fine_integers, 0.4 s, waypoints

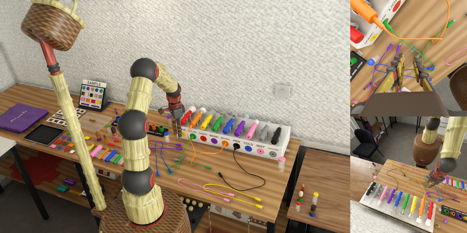R 589 133 167, 0 0 -100, -69 -72 0, 22. Base. Camera -702 -671 1319, 70 44 -57, 46 -88 -11
58932,13305,16698,29128,-11646,0,2245,0,0,0

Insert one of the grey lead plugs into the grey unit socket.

54525,13868,15663,24521,-19565,-158,2247,-3,-2,1
